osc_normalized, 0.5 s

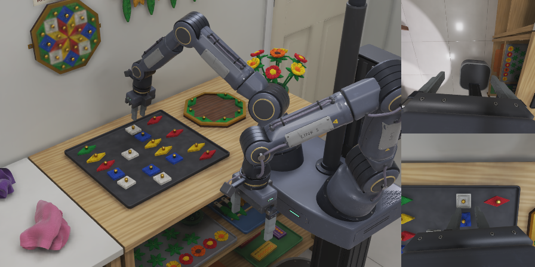R 237 -732 82, 4 -22 -98, -98 -18 0, 31. L 423 140 280, 0 0 -100, 0 -100 0, 110. Base. Camera 1110 868 1189, -49 -67 -55, -81 59 0

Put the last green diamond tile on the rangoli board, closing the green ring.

[0.776, 0.013, 0.002, -0.034, -0.005, 0.272, 0.43, 0.000, 0.000, 0.000, 0.000, 0.000, 0.000, -1.00, 0.000, 0.000, 0.000]
